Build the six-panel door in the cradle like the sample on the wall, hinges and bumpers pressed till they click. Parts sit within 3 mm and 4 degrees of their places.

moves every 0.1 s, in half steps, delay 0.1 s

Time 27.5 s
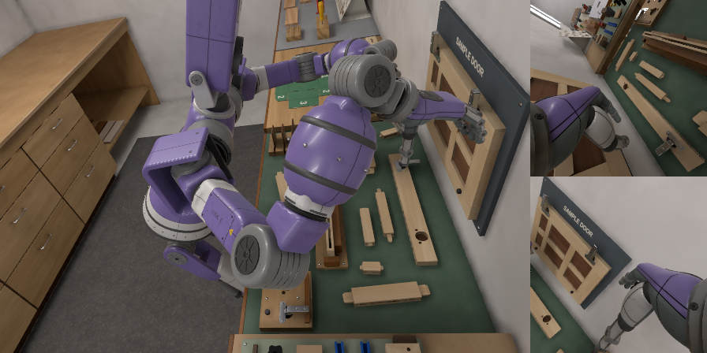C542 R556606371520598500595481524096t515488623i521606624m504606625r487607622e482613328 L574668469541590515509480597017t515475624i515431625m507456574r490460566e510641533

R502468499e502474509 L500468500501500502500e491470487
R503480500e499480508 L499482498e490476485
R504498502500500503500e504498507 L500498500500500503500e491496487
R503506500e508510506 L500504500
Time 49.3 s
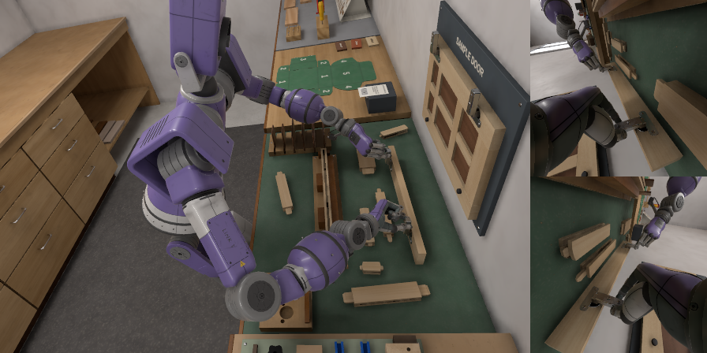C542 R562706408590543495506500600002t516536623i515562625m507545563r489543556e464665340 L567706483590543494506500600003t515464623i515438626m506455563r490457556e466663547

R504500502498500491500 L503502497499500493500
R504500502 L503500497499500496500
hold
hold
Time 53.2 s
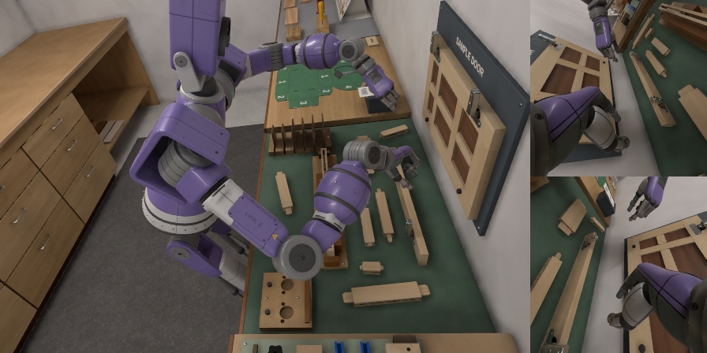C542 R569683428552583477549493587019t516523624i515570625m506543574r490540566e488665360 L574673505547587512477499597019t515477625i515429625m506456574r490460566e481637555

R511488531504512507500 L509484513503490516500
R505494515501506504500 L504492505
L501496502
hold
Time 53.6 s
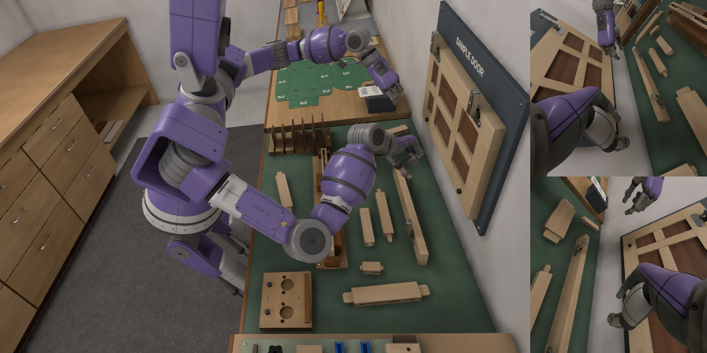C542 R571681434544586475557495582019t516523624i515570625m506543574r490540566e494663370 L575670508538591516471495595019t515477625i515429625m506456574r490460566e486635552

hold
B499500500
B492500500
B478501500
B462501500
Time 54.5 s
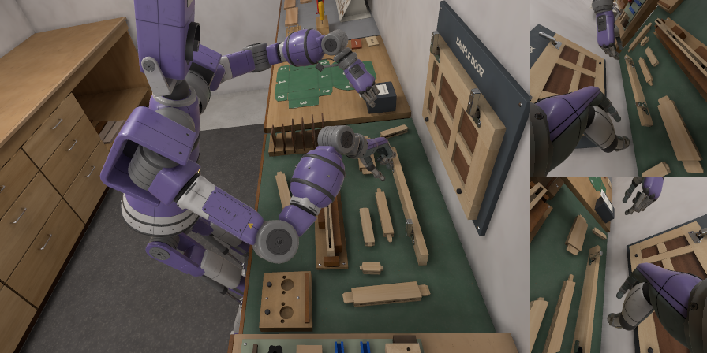C542 R547680436545586475556495582019t516523624i515570625m506543574r490540566e467663373 L551670511538591516471495596019t515477625i515429625m506456574r490460566e460635555

B464501500
B478501500
hold
hold
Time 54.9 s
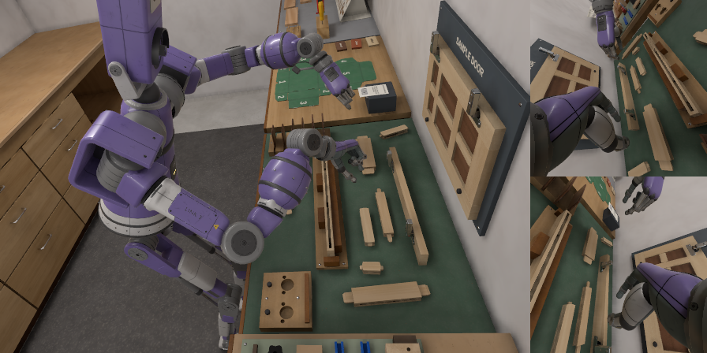C542 R533680437545586475556494582019t516523624i515570625m506543574r490540566e457663374 L537670512539591516471495596019t515477625i515429625m506456574r490460566e449636556

hold
hold
hold
hold
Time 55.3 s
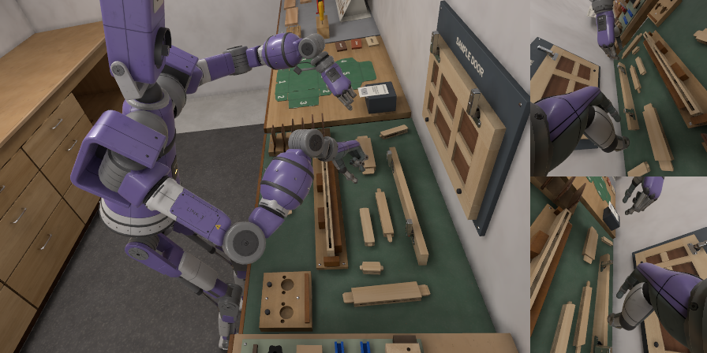C542 R534681437544586475556495582019t516523624i515570625m506543574r490540566e457663374 L539670512538591516471495596019t515477625i515429625m506456574r490460566e449636556

hold
hold
hold
Rt499501500
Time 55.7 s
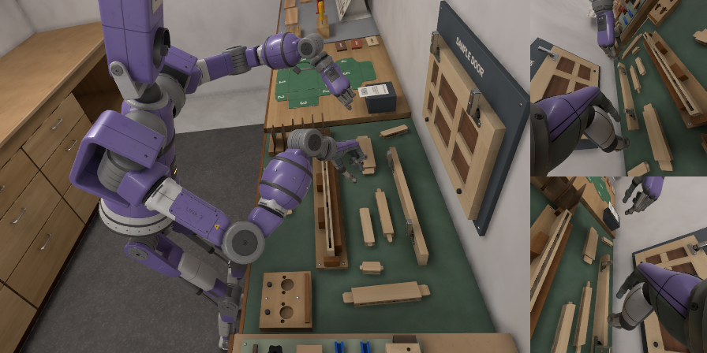C542 R534681437544586475556495582019t516523624i515570625m506543574r490540566e457663374 L538670512538591516471495596019t515477625i515429625m506456574r490460566e449636556

Rt499498501i500504501m500500503
Rt499489502i501514502m499503517
Rt500476501i505526501m498522540
Rt500470499i507529498m499545546
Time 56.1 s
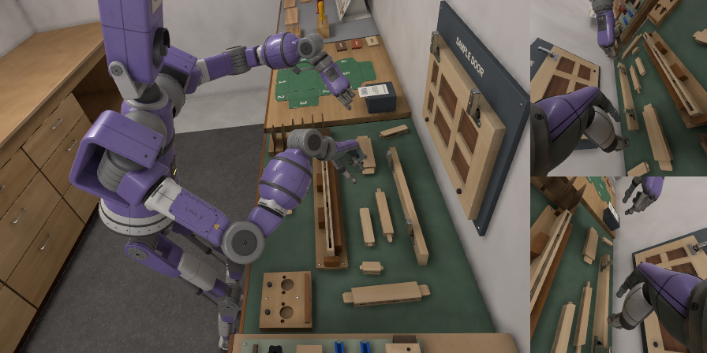C542 R534681437544586475556495582025t515520625i516576627m506543579r490540566e457663374 L538670512538591516471495596019t515477625i515429625m506456574r490460566e449636556

Rt501476497i506520497m500554531
Ri504510498m502539511
Rm502523501
hold
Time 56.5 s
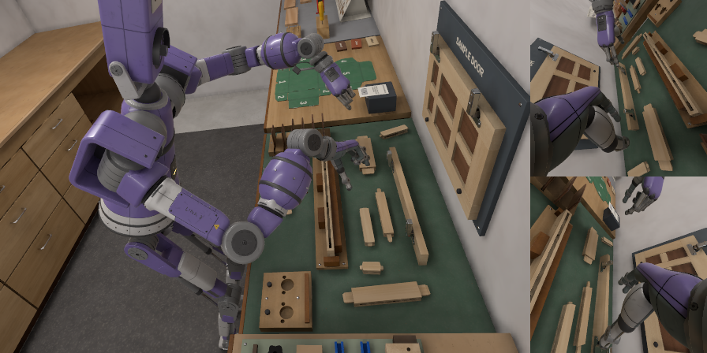C542 R534681437544586475556495582096t515490623i523605625m505596626r490540566e457663374 L538670512538591516471495596019t515477625i515429625m506456574r490460566e449636556

hold
hold
hold
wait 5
R510508496504506505500t500506502i500498501m500499500
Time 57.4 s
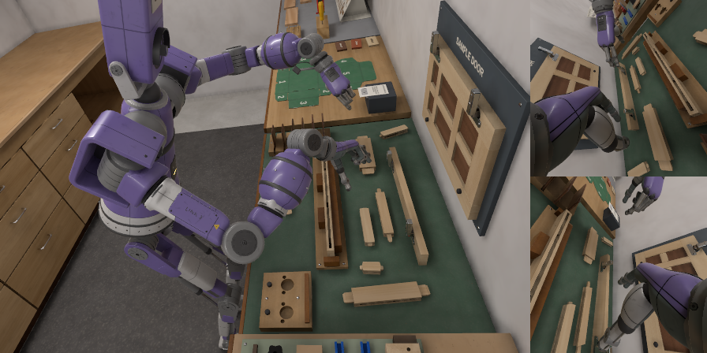C542 R534681437544586475556495582096t515488623i523604625m507606625r490540566e457663374 L538670512538591516471495596019t515477625i515429625m506456574r490460566e449636556

R520518493510512512500t500512502i500493501m500493500
R530528492517520517500t500516501i500488500m500488500
R536534490521528521500i500489500m500488500
R538538489525536523500t499508499i500490499m500488500
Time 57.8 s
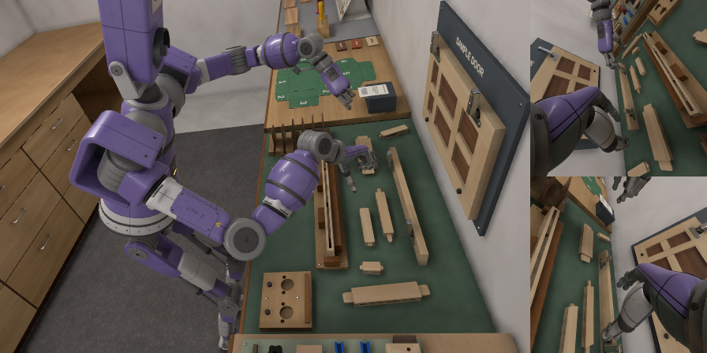C542 R539686436533592479566494575079t516502625i523594626m506597625r490540566e458664376 L538670512538591516471495596019t515477625i515429625m506456574r490460566e449636556

R538536489527540525500t499505500i500489500m500488500
R535534491525542523500t500508500i500490500m500488500
R532534491525546520500i500495500m500495500
R528534492524546516500t500504500i500497500m500496500
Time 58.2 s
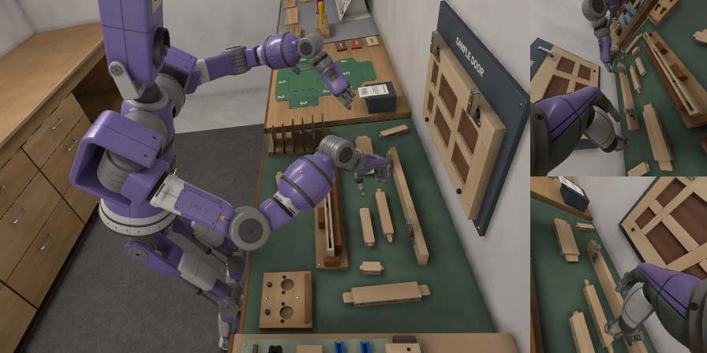C542 R546694434510599492587495550057t515510625i523582625m506582625r490540566e460663384 L538670512538591516471495596019t515477625i515429625m506456574r490460566e449636556

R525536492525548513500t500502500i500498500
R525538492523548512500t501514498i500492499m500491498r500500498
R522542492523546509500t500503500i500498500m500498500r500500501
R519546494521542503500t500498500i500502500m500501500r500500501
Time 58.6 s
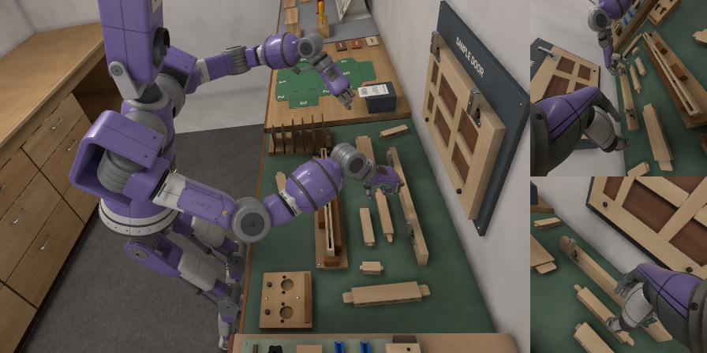C542 R552703433499599512599500511040t516520624i523576625m506576624r490540565e461664392 L538670512538591516471495596019t515477625i515429625m506456574r490460566e449635556

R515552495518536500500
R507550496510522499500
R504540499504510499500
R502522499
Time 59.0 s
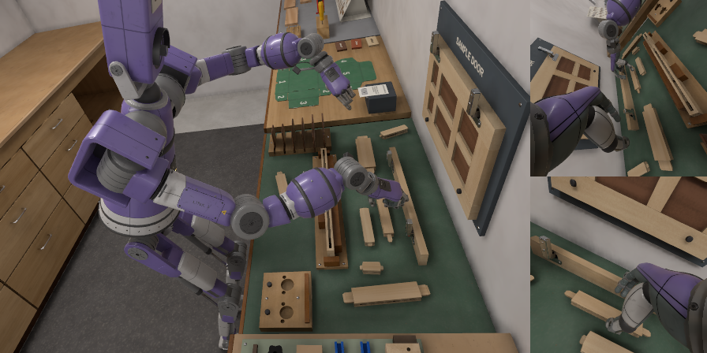C542 R554712433501598520600500493051t515514624i523580625m506580625r490540566e459666395 L538670512538591516471495596019t515477625i515429625m506456574r490460566e449636556

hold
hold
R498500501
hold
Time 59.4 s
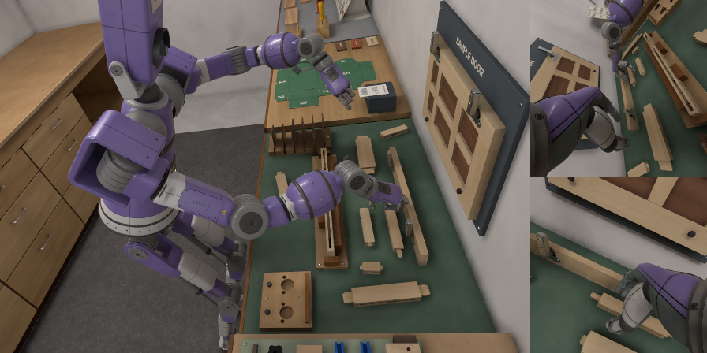C542 R554714433502598521600500493051t515514624i523580625m506580625r490540566e459667396 L538670512538591516471495596019t515477625i515429625m506456574r490460566e449636556

hold
hold
R501494486499498498500
R504488470497498497500
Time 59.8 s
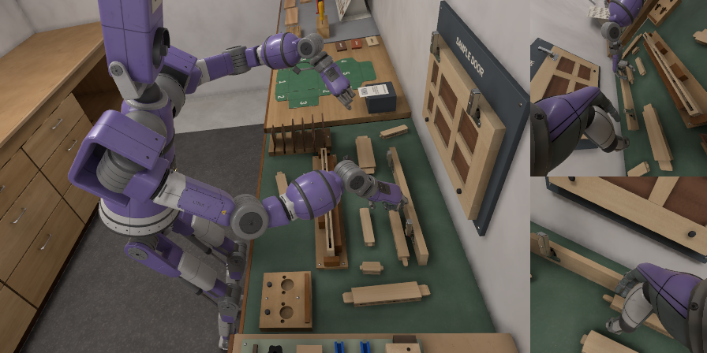C542 R554714433502598521600500493051t515514624i523580625m506580625r490540566e459667396 L538670512538591516471495596019t515477625i515429625m506456574r490460566e449636556

R509494452498500501500
R515502444501502504500
R518508450
R512508468502502499500
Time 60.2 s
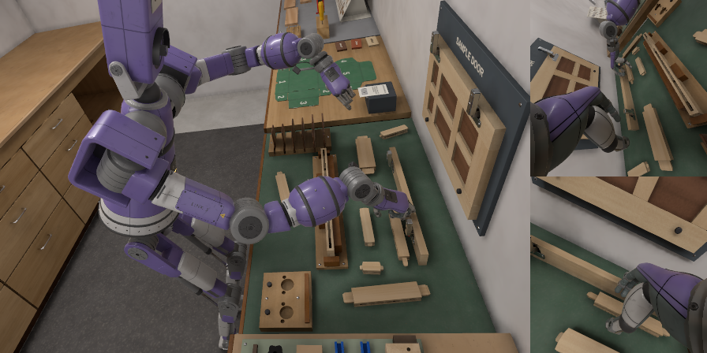C542 R556714422501598520600501493051t515514624i523580625m506580625r490540566e459666391 L538670512538591516471495596019t515477625i515429625m506456574r490460566e449636556

R507504481
hold
hold
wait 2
R503488497
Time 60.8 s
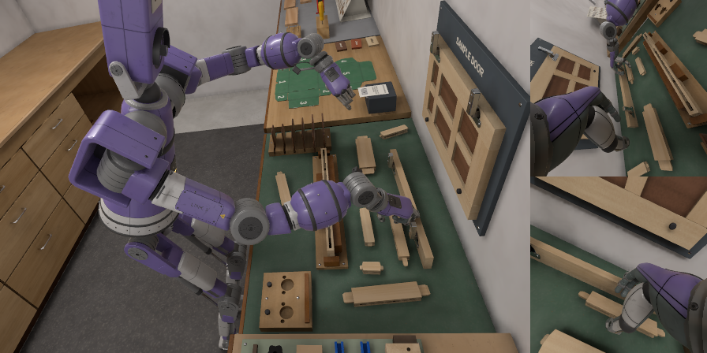C542 R557714419502598520600500492051t515514624i523580625m506580625r490540566e460665390 L538670512538591516471495596019t515477625i515429625m506456574r490460566e449636556

R505474493
R511460482
R513460473500498503500
R509494468
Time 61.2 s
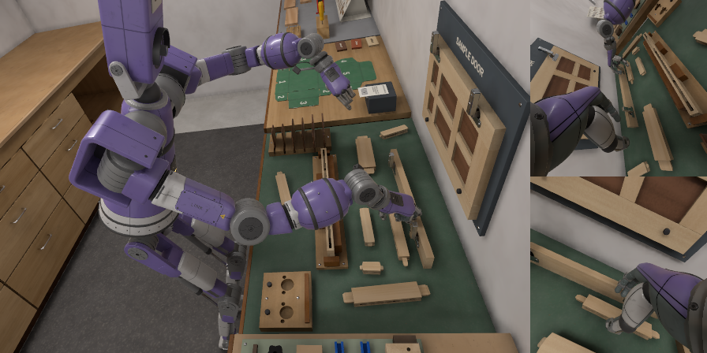C542 R559709417502598521600500492051t515514624i523580625m506580625r490540566e461663389 L538670512538591516471495596019t515477625i515429625m506456574r490460566e449636556

R502532472
R496540483
R495532494500502497500
R493534495
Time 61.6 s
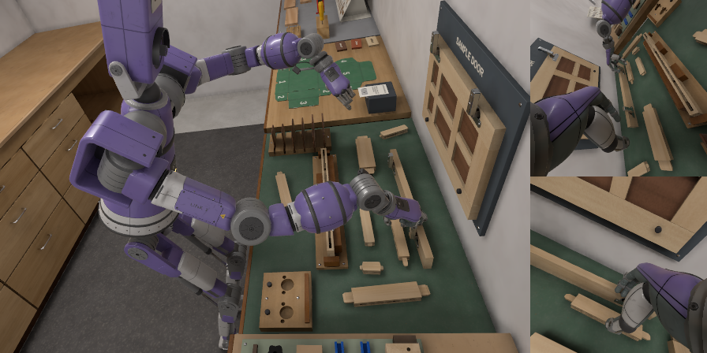C542 R560710412502598520600499493051t515514624i523580625m506580625r490539565e461662387 L538670512538591516471495596019t515477625i515429625m506456574r490460566e449635556

hold
R493530495504500507500
hold
hold
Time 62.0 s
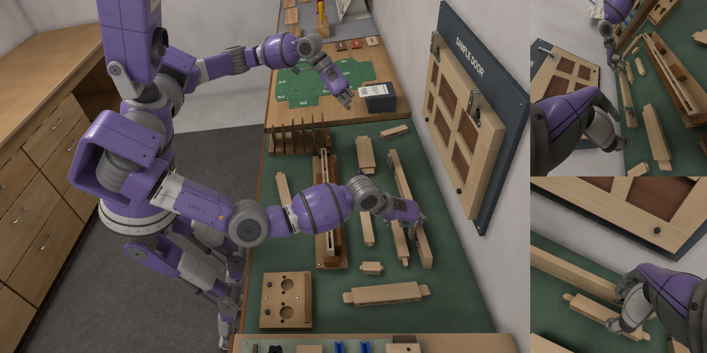C542 R560711412505598519600496492051t515514624i523580625m506580625r490539564e461663387 L538670512538591516471495596019t515477625i515429625m506456574r490460566e449636556

hold
R497528497504500505500t500505500i500495500m500495500
R497534500503500503500
R496554501504500507500t500505500m500495500
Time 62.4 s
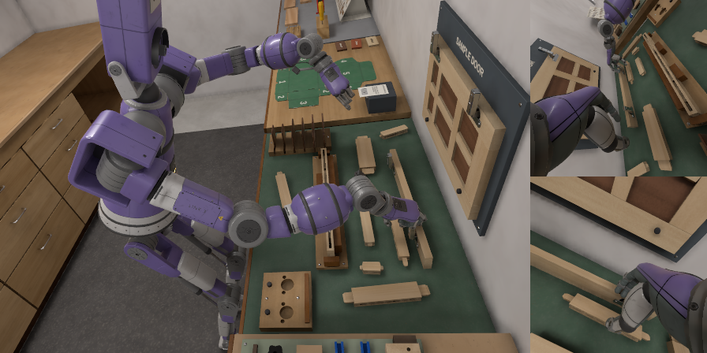C542 R560711412507598517600494492044t515517624i523576625m506576625r490539564e460664387 L538670512538591516471495596019t515477625i515429625m506456574r490460566e449636556

R493578501508500512500t500504500i500495500m500495500
R489592502t500504500m500495500
R509508498501500502500t500499500i500501500m500502500r500502503
R507506499
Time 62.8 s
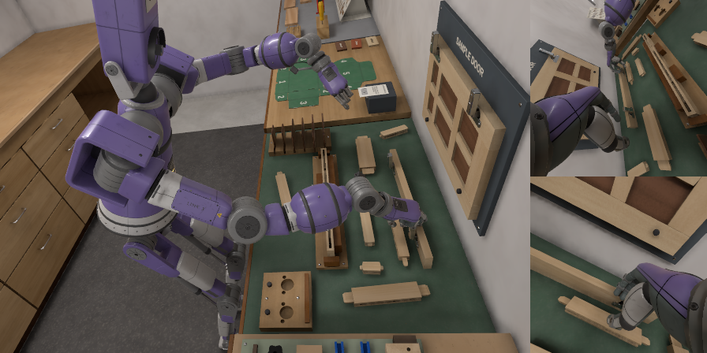C542 R561711412510598514599491491036t515521624i523572625m506571625r490538563e460664388 L537671512538591516471495596019t515477625i515429625m506456574r490460566e449636556

Rr500502503
R497508503507498505500r499502503
Rr499502504
Rr499502504
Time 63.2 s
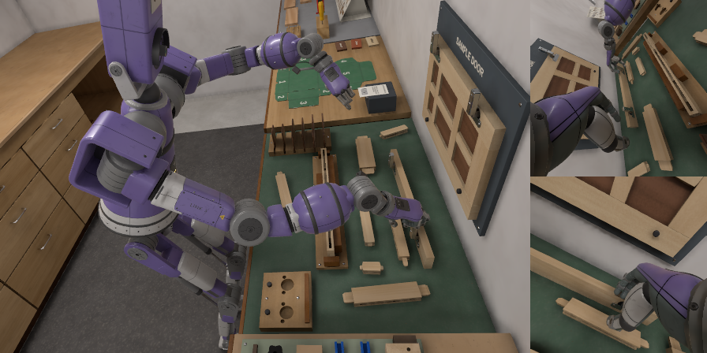C542 R563711412510598516599491492042t515519624i523575625m506575625r490540565e461663388 L538670512538591516471495596019t515477625i515429625m506456574r490460566e449636556

Rt500495500i500504500m500504500
R497508503t500490500i500510500m500510500r500501503
R497504503
R498498501
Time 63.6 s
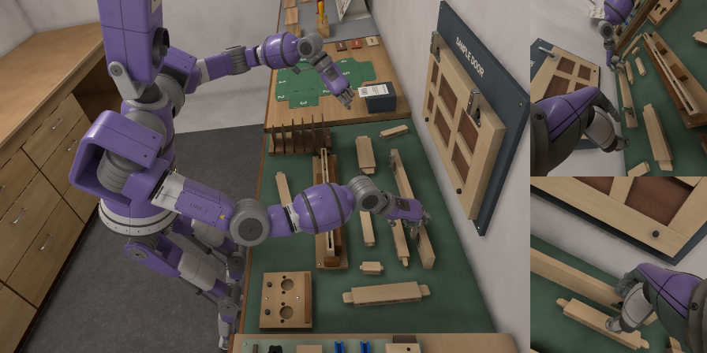C542 R563710412510598517599492492055t515512624i523582625m506582625r490541567e461663388 L538670512538591516471495596019t515477625i515429625m506456574r490460566e449635556

R497490503500500500500r500500499
R485492507494500500500r500499498
R473504515490500498500
R466512519488502495500
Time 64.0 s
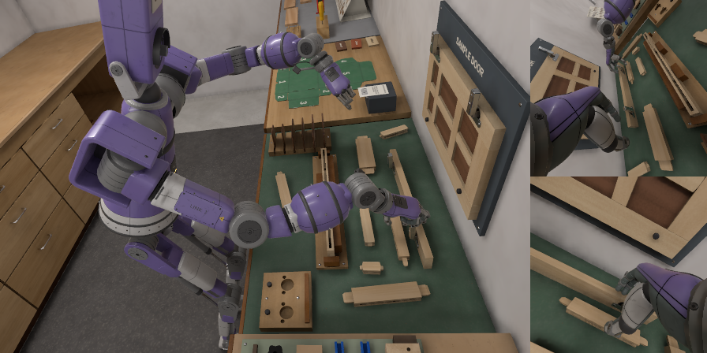C542 R560710413510599513599491492062t515509624i523585625m506585625r490541567e459666387 L538670512538591516471495596019t515477625i515429625m506456574r490460566e449635556

R468520517488502495500
R478530511492500497500
R490536506496500498500
R497536503
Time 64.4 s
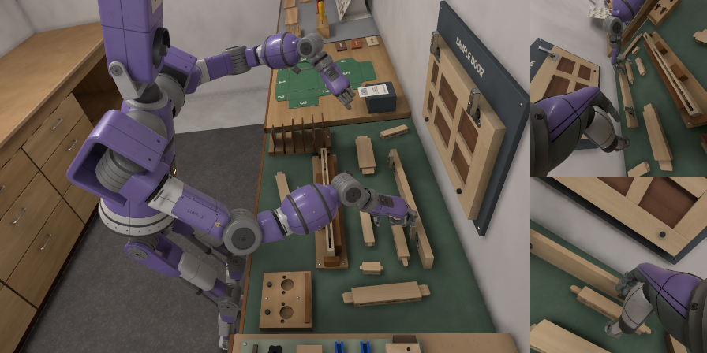C542 R555714415513599507599487492062t515508624i523585625m506585625r490540567e454671388 L538670512538591516471495596019t515477625i515429625m506456574r490460566e449635556

R500524500
R500512500
R500504500
hold
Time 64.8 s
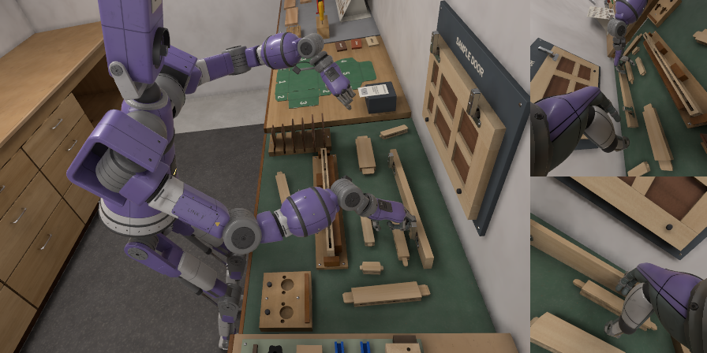C542 R555718416513599506599487492062t515508624i523585625m506585625r490540567e453671389 L538670512538591516471495596019t515477625i515429625m506456574r490460566e449635556

hold
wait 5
R500510497497500500500
R502520496496500498500
R502520499
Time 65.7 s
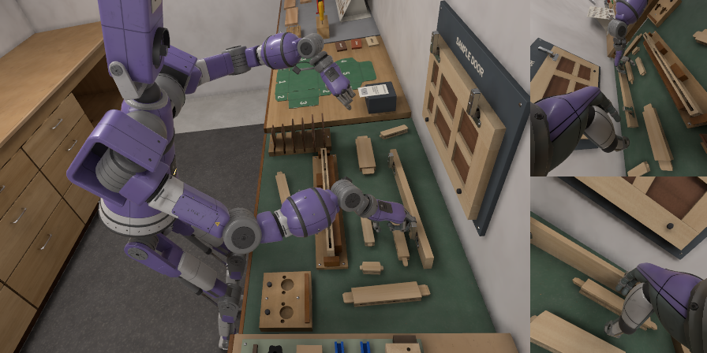C542 R555720415513599505599487492062t515508624i523585625m506585625r490540567e454671389 L538670512538591516471495596019t515477625i515429625m506456574r490460566e449635556

R500514500
R497510500
R496508501500502503500
hold
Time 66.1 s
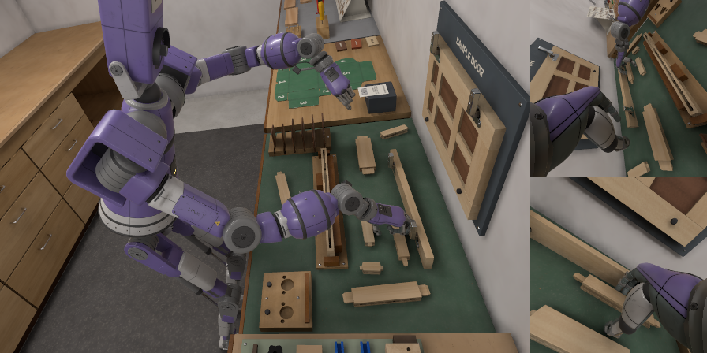C542 R555723415514599505599487492062t515508624i523585625m506585625r490540567e453672390 L538670512538591516471495596019t515477625i515429625m506456574r490460566e449635556

R498502501
hold
hold
hold
R499500498501498502500t500506500i500495500m500495500
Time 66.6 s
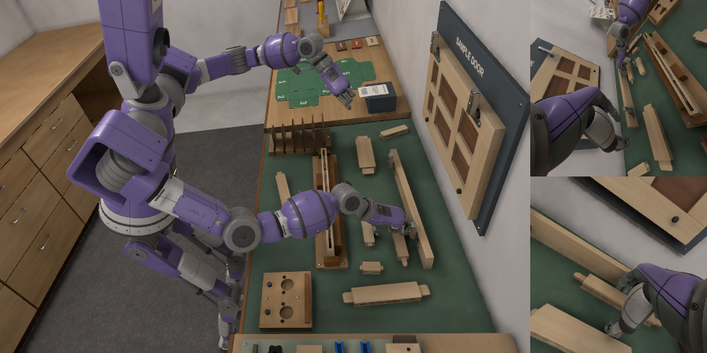C542 R555723415513599504599488491062t515508624i523585625m506585625r490540567e453672390 L538670512538591516471495596019t515477625i515429625m506456574r490460566e449636556

R497500500505498503500
R496500498508498503500i500495500m500495500
R495502497508500503500t500504500i500495500m500495500
R495502497508500506500t500504500i500495500m500495500
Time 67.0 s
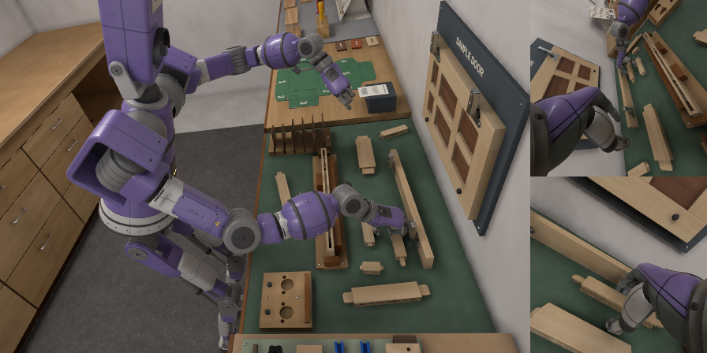C542 R554723415511599509599490492051t515514624i523580625m506580625r490540567e453672389 L538670512538591516471495596019t515477625i515429625m506456574r490460566e449636556

R493502498509498508500t500504500i500495500m500495500
R495502497512498508500t500504500i500495500m500495500
R495502497512500508500t500504500i500495500m500495500
R496500498511500506500t500504500i500495500m500495500
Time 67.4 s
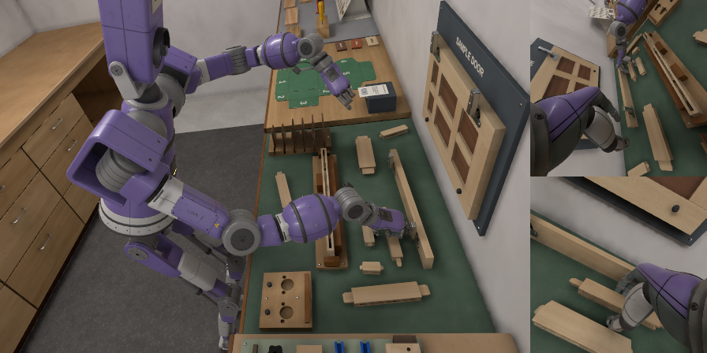C542 R552724415505598517600496492041t515519624i523574625m506574625r490540567e453671388 L538670512538591516471495596019t515477625i515429625m506456574r490460566e449636556

R496502498508500506500t500504500i500495500m500495500
R499502498t500504500i500495500m500495500
Rt500504500i500495500m500495500
Rt499504500i500495500m500495500
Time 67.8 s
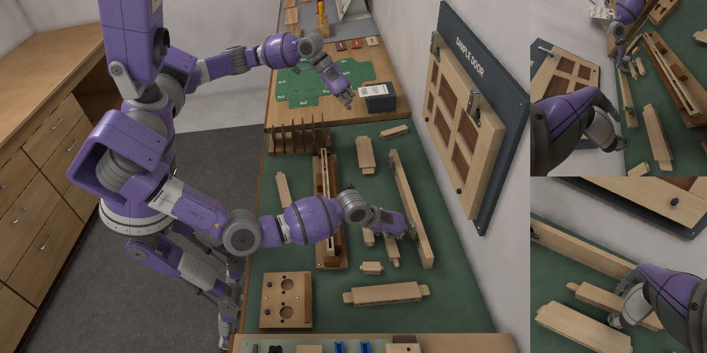C542 R552724414502598521600500492030t516523624i523568625m506568625r490540567e454671387 L538670512538591516471495596019t515477625i515429625m506456574r490460566e449635556

Rt499504500i500495500m500495500
Rt499500500i500495500m500498500
Rt501506499i500498499m500498499r500500499
Rt502518495i499494498m499493497r500500497
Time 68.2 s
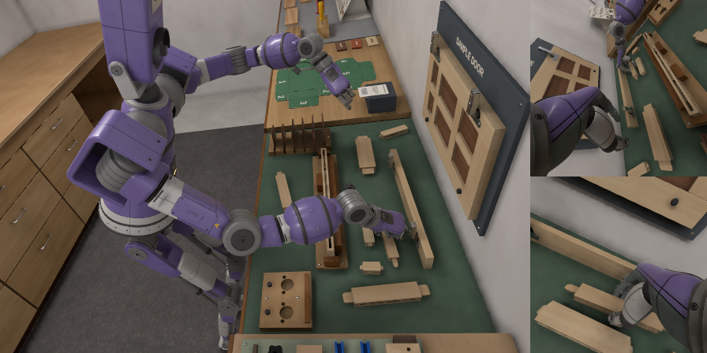C542 R552724415502598521600500492025t515524625i524563626m507565625r490540567e454671387 L538670512538591516471495596019t515477625i515429625m506456574r490460566e449636556

R500500500t503528491i498490496m499489495
Rt503528490i498487496m499488495r500500497
Rt503527490i498485495m500487495r500500497
R500496500
